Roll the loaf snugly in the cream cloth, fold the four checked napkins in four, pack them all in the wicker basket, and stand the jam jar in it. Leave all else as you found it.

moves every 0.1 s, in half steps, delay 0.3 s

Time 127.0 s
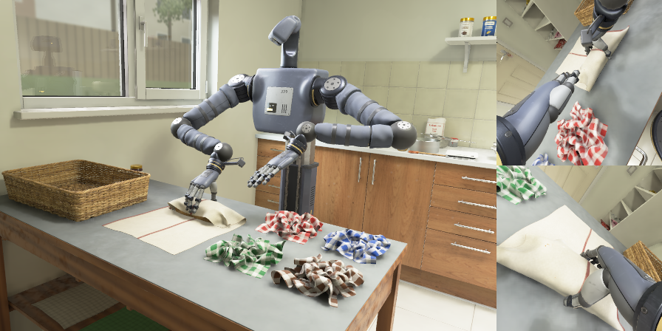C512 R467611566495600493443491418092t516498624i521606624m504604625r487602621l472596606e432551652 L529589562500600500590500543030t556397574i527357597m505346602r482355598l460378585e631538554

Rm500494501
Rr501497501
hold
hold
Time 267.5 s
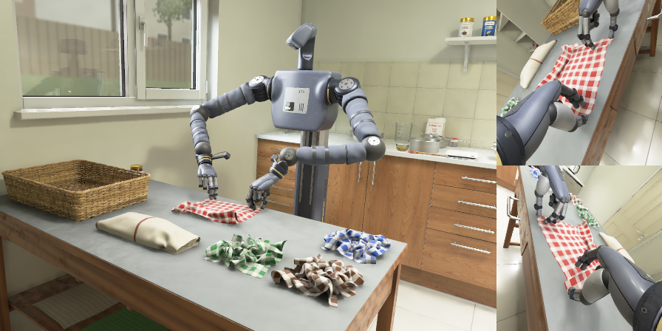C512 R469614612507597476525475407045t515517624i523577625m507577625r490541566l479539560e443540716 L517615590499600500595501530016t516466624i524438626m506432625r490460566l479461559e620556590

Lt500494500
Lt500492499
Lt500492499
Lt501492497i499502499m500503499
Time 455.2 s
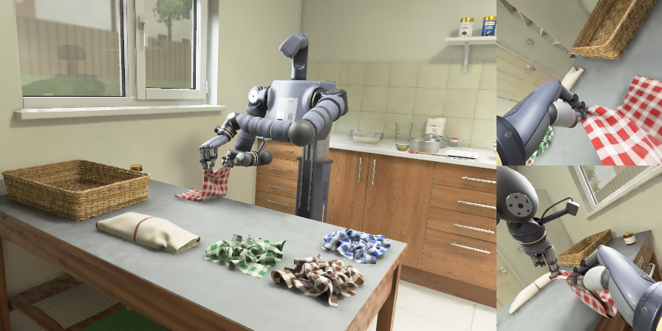C512 R483583628463527411410467527000t515537627i524547625m506547625r490543556l478542551e494595736 L466583600500597476581514557000t515462625i525451625m507448627r490457556l478458551e550542576

R470534523496502488500 L468534521490502494500
R468534523498502490500 L468534521490502494500
R470534523498502490500e483488526 L468534519490502494500
R470534523498502488500 L468534519490500494500
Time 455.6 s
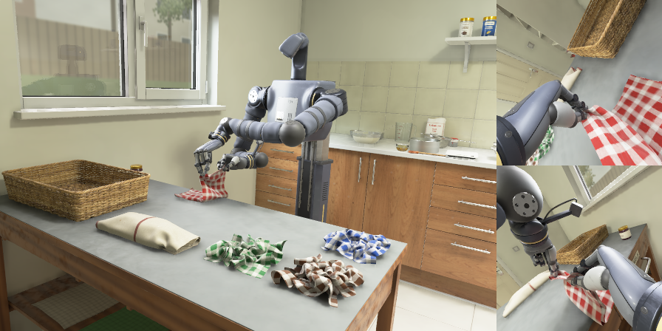C512 R479588631464527411408472529000t515537627i524547625m506547625r490543556l478542551e493594741 L462588604504595470581514556000t515462625i525451625m507448627r490457556l478458551e542544582

R470534523496502488500 L468532519490500494500
R472532523496502488500 L470530519490500494500e465502545
R474532521498502488500 L472530517490498494500e467504547
R474532521498502486500 L470530517490498494500e473518553
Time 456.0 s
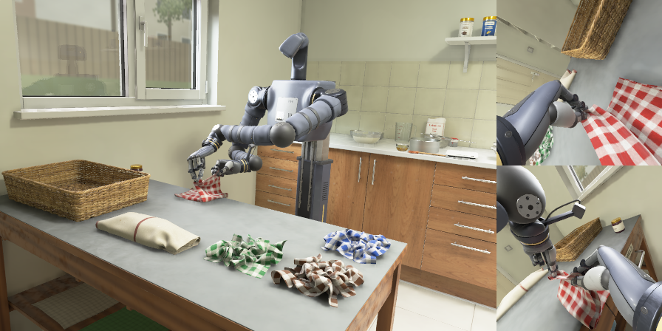C512 R471596636465528411407482531000t515537627i524547625m506547625r490543556l478542551e490592747 L454596608510592462583514555000t515462625i525451625m507448627r490457556l478458551e535546591

R474532521498502486500 L472532517490500494500e479530556
R476528521500502490500 L472530515490500494500
R478528518500502492500 L476528515490498496500
R480526516500500494500e502494518 L478524512490498496500
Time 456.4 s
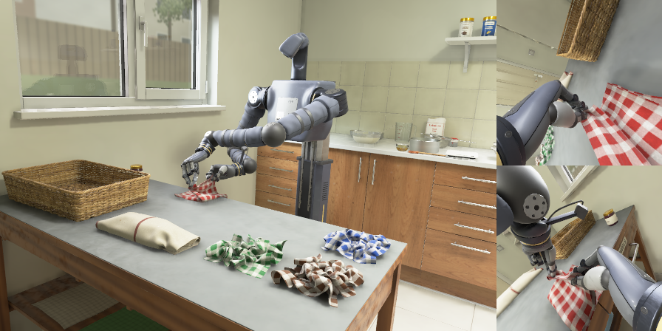C512 R465603640466528410406492533000t515537627i524547625m506548625r490543556l478542551e488590751 L448602613515589456583513555000t515462625i525451625m507448627r490457556l478458551e527548602

R482522516502500496500e514498520 L480524510492500496500e489518554
R486518514502500496500e518500518 L484518508494500498500e493518542
R492514510e516502512 L492512504496500498500
R496508506e510502508
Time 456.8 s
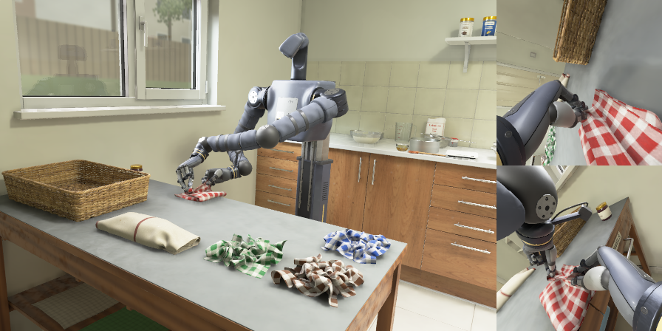C512 R460609643467529410406498534000t515537627i524548625m506548625r490543556l478542551e487588755 L443608616519584450583514555000t515462625i525451625m507448627r490457556l478458551e523551614

L498502496
R502502502
hold
hold
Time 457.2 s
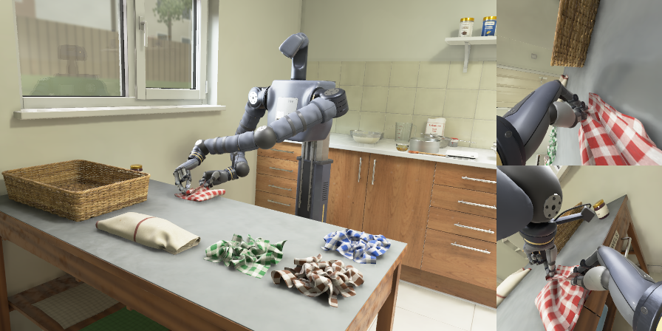C512 R457611645467530411406499534000t516537627i524548625m506548625r490543556l478542551e490588757 L441610618521583448583514555000t515462625i525451625m507448627r490457556l478458551e521553621

hold
L500502496
hold
R502502502
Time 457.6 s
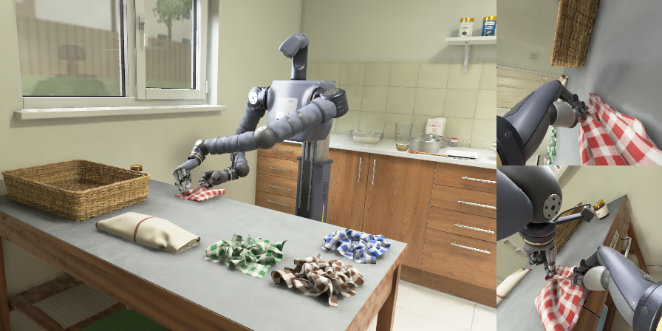C512 R457611645467530411406499535000t516537627i524548625m506548625r490543556l478542551e490588757 L441611618521583448583514554000t515462625i525451625m507448627r490457556l478458551e521553621

R500502504e508500506 L498502498500502502500
R496502506e512500508 L494504500500504502500
R494504508e514500510 L494504504500506502500
R492504508500500498500e514502510 L492504506502506502500
R492504508e512502510 L490506504502506502500
R492504508e512500510 L490506504502506502500e498494496
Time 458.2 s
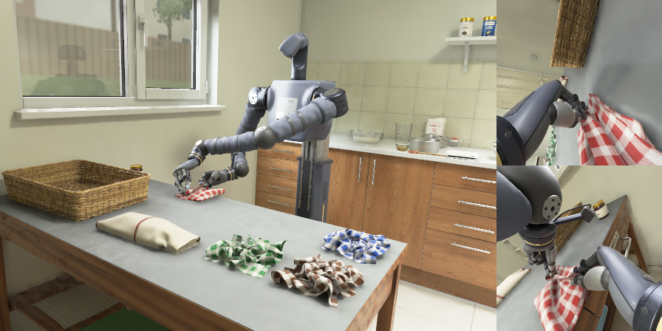C512 R457612646467530411406499534000t516537627i524548625m506548625r490543556l478542551e491589758 L440611618520583447583514553000t515462625i525451625m507448627r490457556l478458551e521553621

R494504506e514500508 L494506504502506502500e496490494
R496504504500500500500e514502506 L496504502e498492494
R498502504e508502504
Re504500502
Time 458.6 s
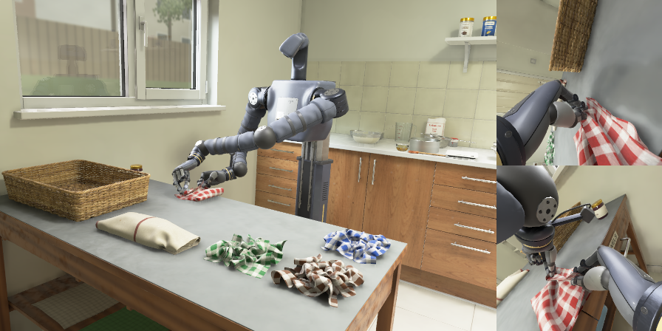C512 R455612647467530411406500535000t516537627i524548625m506548625r490543556l478542551e494589759 L438612620517583448585514550000t515462625i525451625m507448627r490457556l478458551e521553622

hold
hold
hold
hold
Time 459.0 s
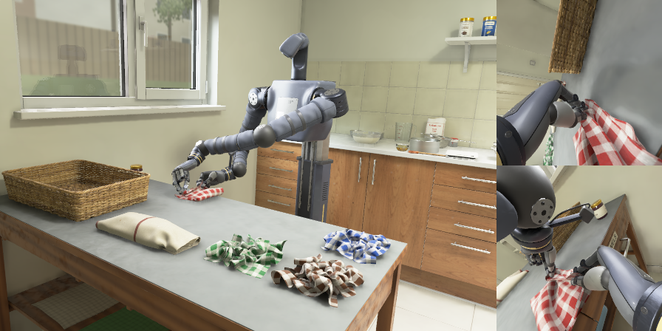C512 R454612647467530410406500535000t516537627i524548625m506548625r490543556l478542551e496589760 L438612620516584448586514549000t515462625i525451625m507448627r490457556l478458551e521552621

L500500500500500500500
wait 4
Rt504542480i494485493m498485490r500499501l500499501 Lt505462481i494515492m498518488r500501501l500501501
Rt501520492i498500499m500501497r500498503l500500503 Lt502483492i498499499m499503494r500502504l500500503
Rt500495498i500515501m500517501r500499505l501498506 Lt501507499i500486500m500487498r500502508l501502507
Rt499487498i500517500m500520500r500498508l501498507 Lt501514500i500484501m500484499r500502508l501502507
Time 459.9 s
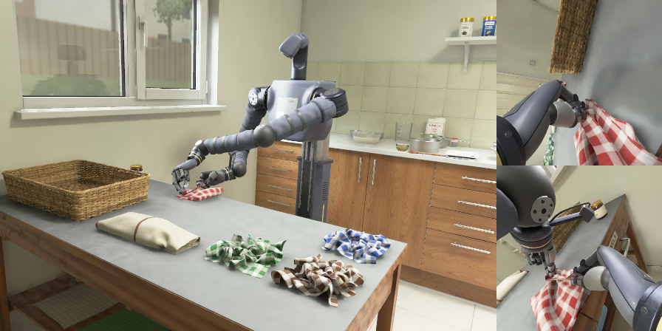C512 R454612647467530411406500535000t516537627i524548625m506548625r490543556l478542551e496589760 L438611621516584448586514549000t515462625i525451625m507448627r490457556l478458551e520552622

Rt500482498i500520499m500519500 Lt501518500i499482499m500483500
Rt500489499i500512499m500509499r500499504l500499503 Lt500511500i499491499m500492500r500500502l500501503
Rt500497500i500505500m500502500r500500502 Lt500503500i500497499m500498500r500500501
Lr500500501
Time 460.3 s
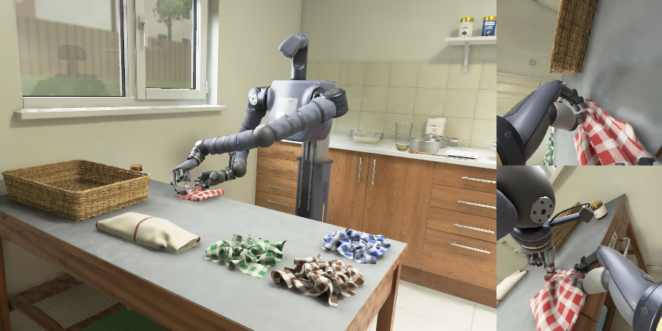C512 R454613648467530411406500535010t515534625i524559626m506562626r490541562l479540557e496589760 L438612620516584448586514549013t515466624i524439626m506438625r490459563l479460557e520552622

Ri500499500
Li500501500m500501500
hold
hold
R504494506 L500494498502502502500
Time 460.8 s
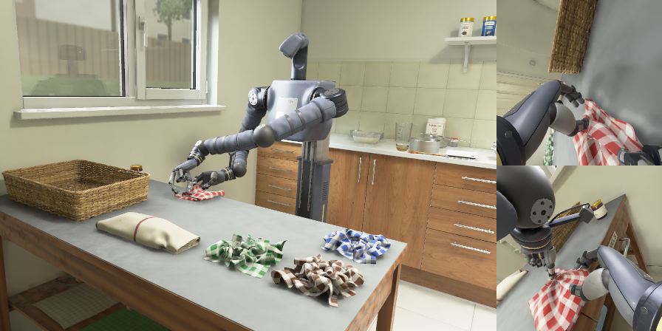C512 R454613648467530411406500535030t515524624i524570625m506570625r490540566l478539560e496589760 L438612620516584448586514549030t515476624i524431625m506430625r490460566l478461560e521552621

R508490514e518498516 L500486496504502502500e508504482
R513484524502500502500e531496523 L500474494506502504500e511506476
R515478528502500504500t500495500i500504500m500504500e523492530 L502466494508502506500t500505500i500495500m500495500
R511476528504498508500i500505500m500505500 L510462488510502506500
R507476526506496512500 L522462482512500508500
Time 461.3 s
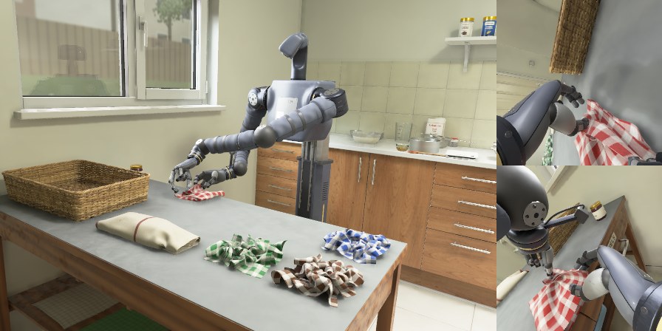C512 R455611650467531411406500535030t515524624i524569625m506570625r490540566l478539560e497589761 L437610620514585449586514548030t515476624i524431625m506431625r490460566l478461560e521552619

R502476522508494518500 L535464471512500510500
R498474518510492522500 L547464465514500510500
R496474514513490524500 L551464463514500510500
R496474514511490524500 L551464463514500510500
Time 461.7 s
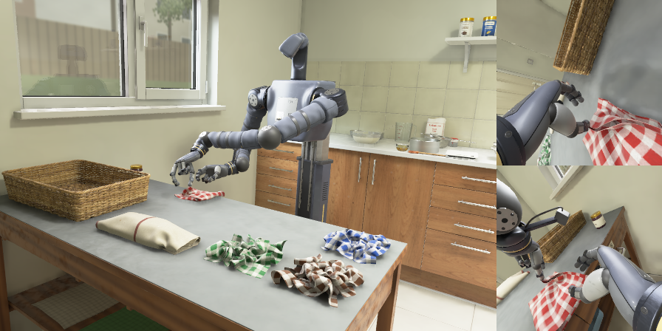C512 R457606656467532411406492532039t515520624i524574625m506574625r490540566l478539560e500586768 L440602617509589456586515549039t515480624i524426625m506426625r490460566l478461560e525552610

R496474516510492522500 L551466463514500510500
R494474518512492522500t500496500i500504500m500504500 L551468463514500510500t500504500i500496500m500496500e563496437
R492474514513488524500t500495500i500505500m500505500 L551472463514500510500t500505500i500495500m500495500e563494443
R490478510515486524500 L551478463512500510500e565498449
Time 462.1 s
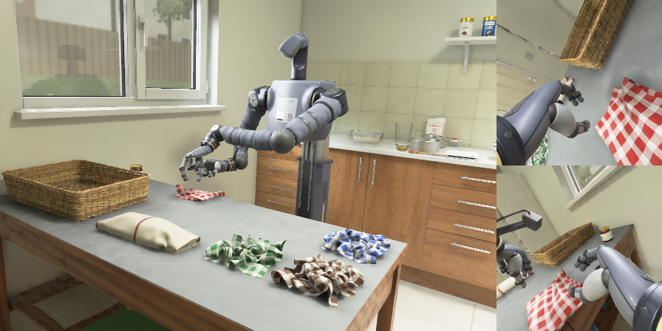C512 R456601659467534412407473524040t515519624i524574625m506575625r490540566l478539560e496581773 L451594610502594466585517550040t515480624i524426625m506426625r490460566l478461560e536552593

R488482506516484522500 L551488465510500508500e563502457
R486484504516482520500 L549494465508498508500e563502463
R484484504516482522500 L549496465508498508500
R484484504518482522500 L549496465508498506500
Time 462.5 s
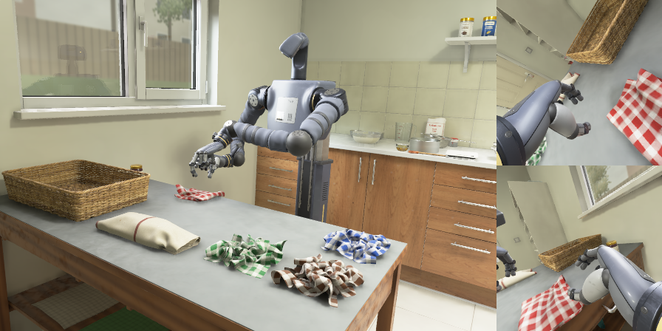C512 R455596662469538413411456512049t515515624i524579625m506579625r490540566l478539560e490575778 L462589602494597475584519551049t515485624i524421625m506421625r490460566l478461560e550552581

R486484504518482522500 L551496465508498506500
R486484504518482522500 L551496463508498508500
R486484502518482522500e458450509 L551496463508498508500
R486484502516482520500e462450507 L547496465508500506500
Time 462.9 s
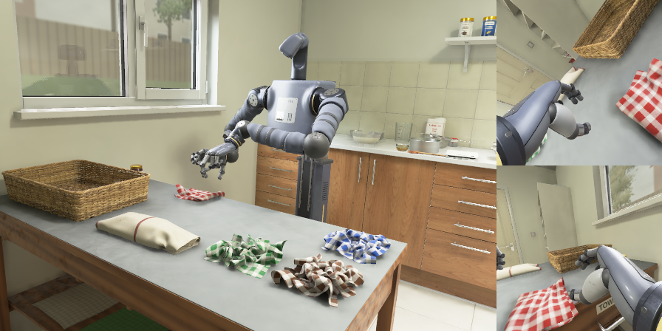C512 R452593663475545414419442494049t515515624i524579625m506580625r490540566l478539560e482566782 L472588595489598481582520554049t515485624i524421625m506421625r490460566l478461560e564552573

R488488502514484516500 L537496473508500506500
R492492502510490512500 L528498481
R496496502 L516498490
R498498502502498502500
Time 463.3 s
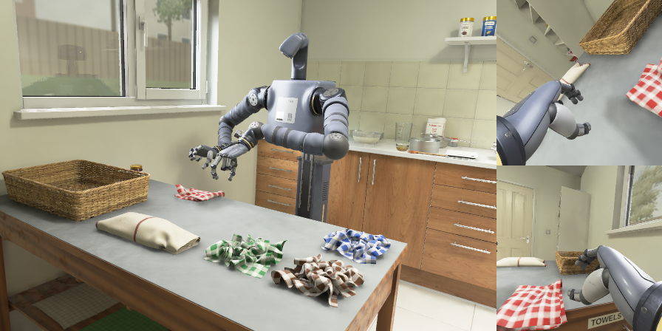C512 R449590664478552418431432475049t515515624i524579625m506580625r490540566l478539560e474556784 L483587587484598487580521556049t515485624i524421625m506421625r490460566l478461560e580552568

L500500500
hold
hold
B501500506
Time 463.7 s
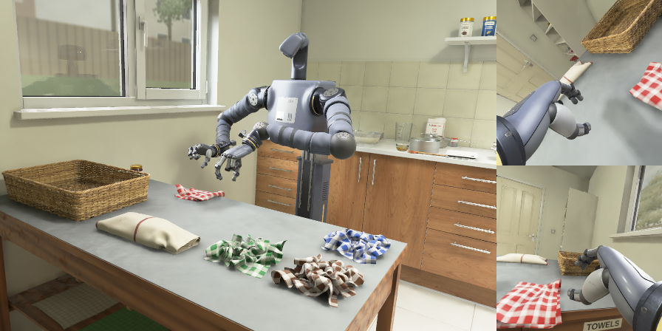C512 R448589664479555419435431470049t515515624i524579625m506580625r490540566l478539560e471552785 L486587585483598488580521556049t515485624i524421625m506421625r490460566l478461560e586551567

B501500518
B502500532
R502500496 L502500496 B503500543
B504500553
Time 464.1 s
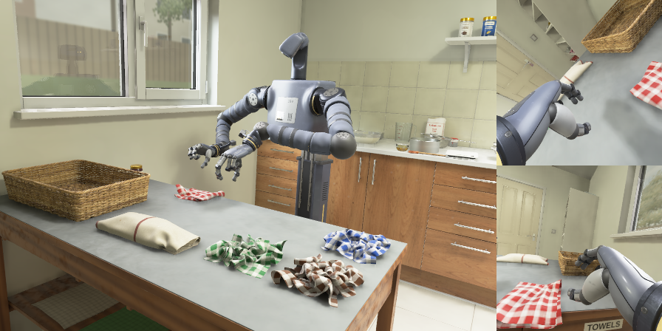C512 R448589663480555419435431469049t515515624i524579625m506580625r490540566l478539560e471552784 L487587585483598488580521557049t515485624i524421625m506421625r490460566l478461560e586551567

L502500498502498502500 B505500562
R500500498 L502500500 B506500569
L502500500500500500500 B506500573
B505500576
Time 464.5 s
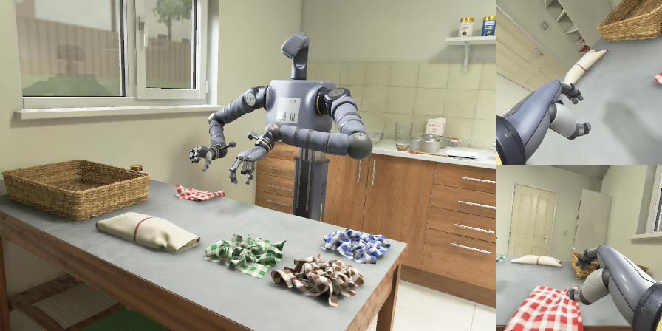C512 R452589648490555417439431462049t515515624i524579625m506580625r490540566l478539560e460552771 L499587575485598486573521566049t515485624i524421625m506421625r490460566l478461560e601551569

B505500577
B506500576
B506500571
B505500565
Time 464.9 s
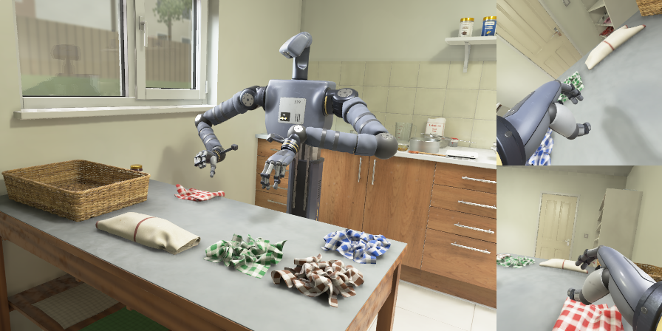C512 R465589619510555417450431448049t515515624i524579625m506580625r490540566l478539560e445552744 L529587559488598483554521582049t515485624i524421625m506421625r490460566l478461560e626551578

B504500557
B504500548
B503500537
R498500502 L498500500 B502500525
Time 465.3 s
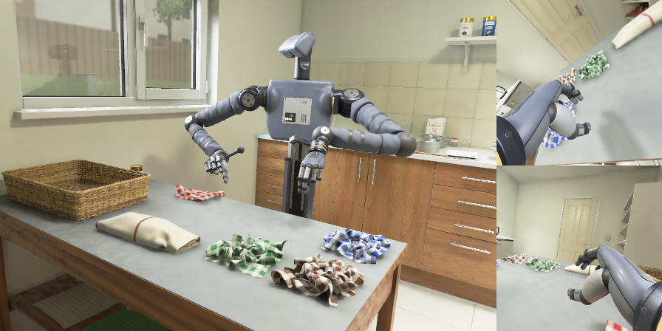C512 R482589597527555421462431439049t515515624i524579625m506580625r490540566l478539560e436552714 L557587552492598481536521591049t515485624i524421625m506421625r490460566l478461560e649551591

B501500512
L496500502 B506500503
R498500502 B519500499
B535500499
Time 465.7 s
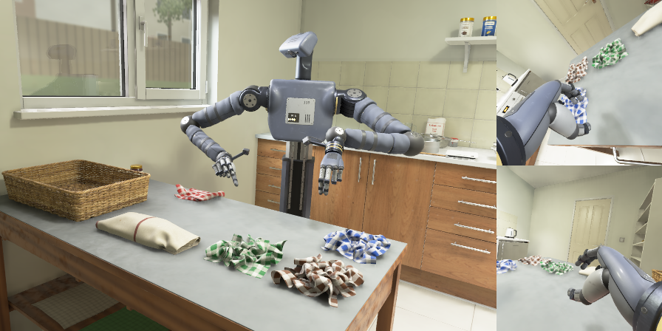C512 R492589589535555424468431435049t515515624i524579625m506580625r490540566l478539560e434552698 L570587551494598480526521594049t515485624i524421625m506421625r490460566l478461560e659551600

R498504490 B547500499
B553500500
B552500500
B543500500
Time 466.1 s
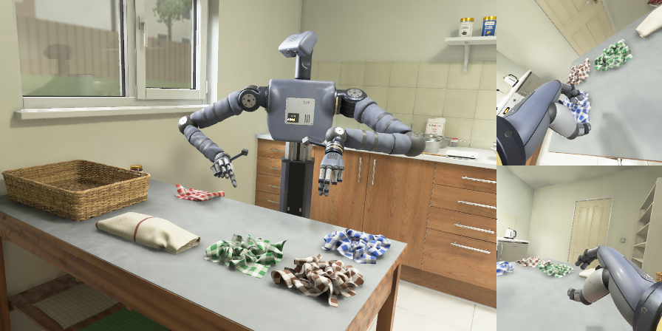C512 R490588583535554423468430436049t515515624i524579625m506580625r490540566l478539560e432552690 L569586545494598479526522594049t515485624i524421625m506421625r490460566l478461560e658551593

B530500500
B514500500
hold
hold
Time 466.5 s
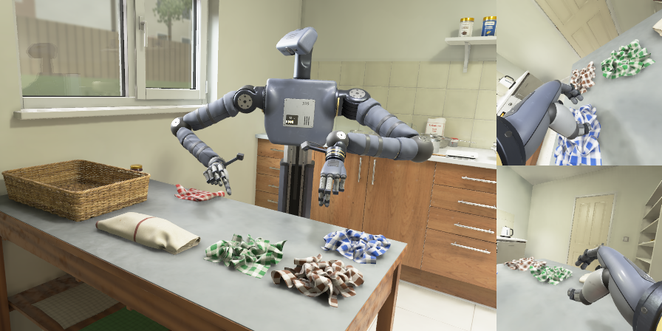C512 R486589559535555424468431435049t515515624i524579625m506580625r490540566l478539560e429552669 L565587522494598480527521594049t515485624i524421625m506421625r490460566l478461560e654551572

hold
hold
hold
R502502490506500504500t500497500i500503500m500503500 L494504492500502500500t500503500i500497500m500497500
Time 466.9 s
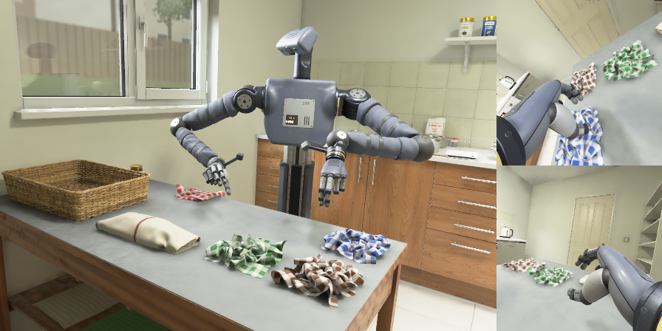C512 R486589557535554424468431436049t515515624i524579625m506580625r490540566l478539560e428552665 L564586520494598480527521594049t515485624i524421625m506421625r490460566l478461560e654551568

R506502482510500508500 L490504484498506500500
R507502470516500512500t500497500 L481508474498510500500t500503500
R509506462522500516500 L477512464498512502500
R511508458524500517500 L473514461498512502500
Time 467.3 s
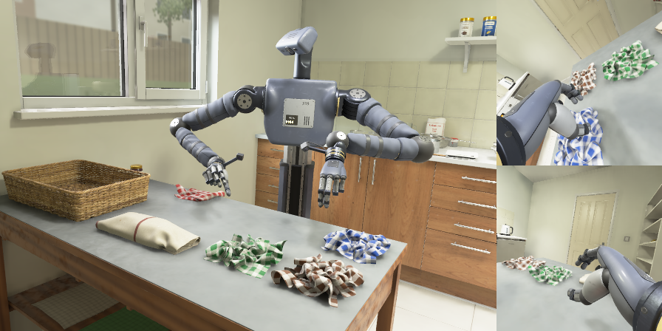C512 R486589556534557425469432434052t515513624i524581625m506581625r490540566l478539560e428552665 L563587518494598480528521594052t515487624i524420625m506419625r490460566l478461560e653551568

R511508458524500519500 L475512461498512500500
R511506458524498519500 L473510463498512500500
R511506458524498517500 L475512463498512502500
R511508458524500517500 L475514463498512502500
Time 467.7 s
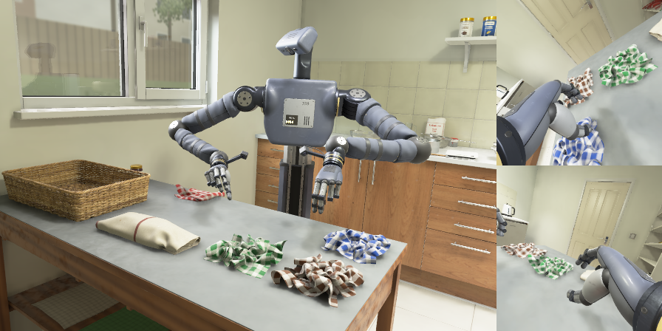C512 R488591548526572435476440424055t515511624i524582625m506582625r490540566l478539560e428554657 L558590511491597479535522591055t515489624i524418625m506418625r490460566l478461560e650551566

R511510458524500519500 L475514463498512502500
R511508458524500519500 L473512463498512502500e476492485
R511508458524500517500 L475512463498512500500
R513508456524500517500 L475510461498512500500
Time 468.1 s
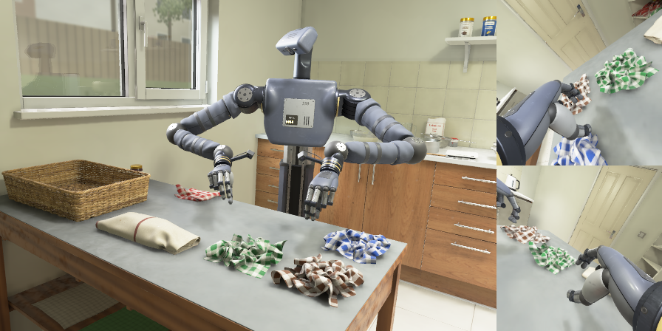C512 R490593539516585450484452414056t515511624i524582625m506582625r490540566l478539560e429556644 L553593503489597479544524587055t515489624i524418625m506418625r490460566l478461560e645552564

R513508458524498517500 L477512462498512502500
R509506466520498514500e521494438 L481510470498510502500
R505504476514500510500 L486506480498508500500
R504502488506500506500 L492502490
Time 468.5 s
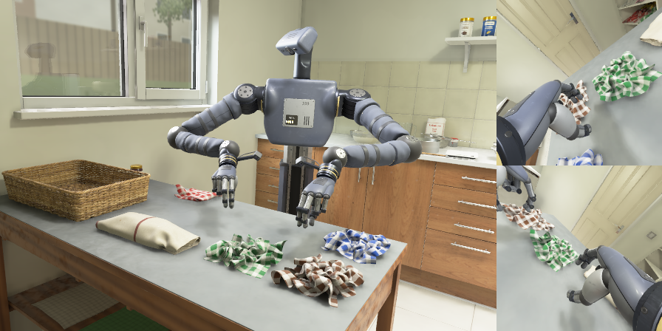C512 R492596530504594466490467406056t515511624i524582625m506582625r490540566l478539560e433558628 L547595494487597479551525582055t515489624i524418625m506418625r490460566l478461560e639550560

R502500498
hold
hold
R502500496502504500500t500505500i500496500m500496500 L500500500498506502500t500495500i500504500m500504500
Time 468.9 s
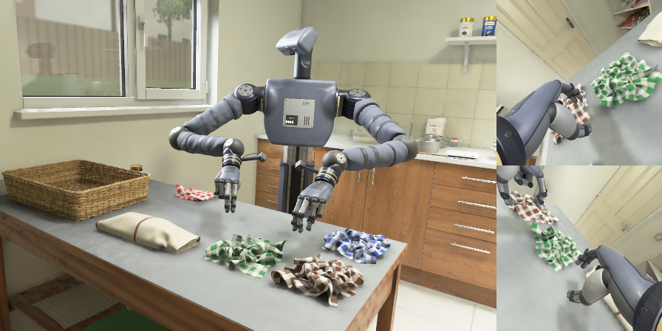C512 R493597526498597475492475404056t515511624i524582625m506582625r490540566l478539560e437557618 L544597490486597479555525580055t515489624i524418625m506418625r490460566l478461560e636550559

R502502492502506500500t500512500i500488500m500488500 L498500502494512504500t500494500i500505500m500505500
R504504486504508498500t501510499i499496500m500496499r500500499l501500499 L498500504492518504500i500505500
R504504482506510498500t500501500i500498500m500498500r501500500l501500500 L496502506490524504500i500501500m500501500
R504504480506512498500t500503500i500496500m500496500r500500501 L496500504488528506500t501486498i499506500m500506499r500500498l501500498
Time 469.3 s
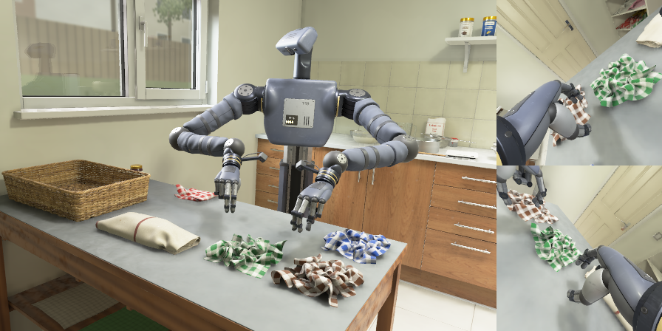C512 R493597525498597475491475404051t515514624i524580625m506580625r490540566l478539560e437558618 L544597490484596478557527578051t515486624i524420625m506420625r490460566l478461560e636550559

R506504480506512498500t500508499i500494499m500495499r500500499 L496502504488528506500t500497500i500502500m500501500r500500499l501500499
R504506480506512498500t502524494i499488498m499489497r500500497l500500498 L496502506490528506500t501488498i500507499m500507499r500500498l500499498
R504506480504512500500t500502500i500499500m500499500r499500500l500501500 L494502506490528506500t500506501i501498500m500499501r500500501l500500501e506458486
R504504482504510500500t501509498i499494499m500494499r500500499l500501499 L494500504490524506500
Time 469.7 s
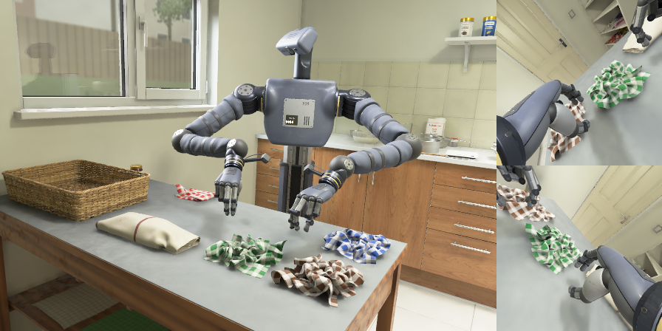C512 R493598522498598479483479404036t515521624i524573625m506573625r490540566l479539559e440559613 L543597491476594474569535563036t515477624i523426625m506425624r490460565l479461559e639549559

R502504484504510498500t499488503i501504501m500503502r500500502l500500501 L492500506490522506500i500496501
R502504486504508498500 L492502506492522506500
R502502486504508500500 L496500502492518504500
R502502486504508500500 L506496494492516504500
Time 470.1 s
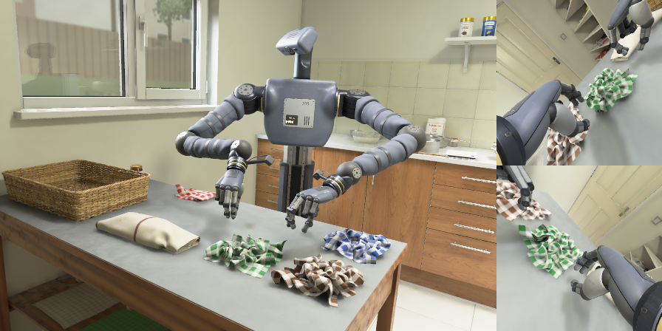C512 R494599518497598483476483405020t516532623i523567624m506568624r490540565l479540559e445561608 L541597492468591473577542548038t515478624i524426625m506426625r490460565l479461559e641541557

R502504486504508498500 L504502502492518504500
R506504484504510498500 L500502506490524504500e474482493
R504504482506512500500 L498504506490526504500
R504506480506512500500 L494502504490528504500e480508496
